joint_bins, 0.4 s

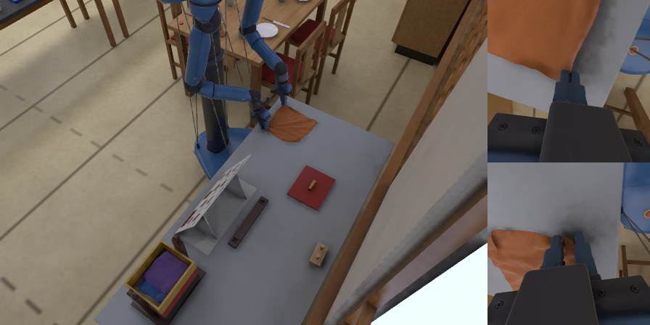R joints -36 -22 101 -9 -63 129, 315 -84 24, 31 6 -95, -95 1 -31, 19. L joints -20 -25 106 0 -66 -69, 313 135 34, 24 -8 -97, -97 -3 -24, 2. Torso joints 818. Base. Camera 957 -1233 1531, -33 48 -82, 83 56 0

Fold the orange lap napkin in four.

125 128 131 135 110 127 61 128 128 128 128 128 128 0 128 128 128 128
